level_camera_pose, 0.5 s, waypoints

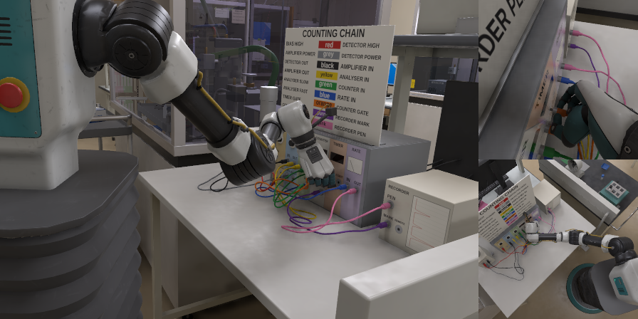R 263 375 1118, 28 80 54, 37 42 -82, 2, tips 17 34 106, 18 57 108, 7 45 63, -10 43 55, -22 42 51. Base. Camera 1266, 1 27 96, 100 -3 0
R566594529528580554537542418002t500500500i500500500m500500500r500500500l500500500 B500500500

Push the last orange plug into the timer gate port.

R566593530528580554538543418000t503520488i505479485m500500499l501499501
